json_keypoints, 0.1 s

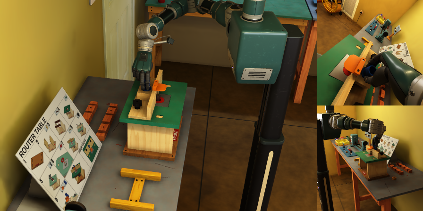R 421 -123 263, -2 2 -100, 17 99 2, 26, tips 15 25 125, 24 66 125, 6 66 126, -10 43 56, -22 41 51. Base. Camera 432 1432 1172, -4 -84 -55, -100 2 3
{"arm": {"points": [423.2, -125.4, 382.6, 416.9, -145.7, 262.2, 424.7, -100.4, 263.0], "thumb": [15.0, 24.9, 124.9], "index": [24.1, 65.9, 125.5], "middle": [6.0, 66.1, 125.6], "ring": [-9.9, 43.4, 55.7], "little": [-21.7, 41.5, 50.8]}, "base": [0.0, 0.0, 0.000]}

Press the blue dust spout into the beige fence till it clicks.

{"arm": {"points": [423.5, -125.6, 383.2, 416.9, -147.2, 262.8, 425.4, -99.0, 263.6], "thumb": [15.1, 23.4, 124.9], "index": [24.1, 68.2, 125.5], "middle": [6.0, 68.4, 125.6], "ring": [-10.1, 42.9, 55.8], "little": [-21.3, 41.5, 50.9]}, "base": [0.1, 0.1, 0.000]}
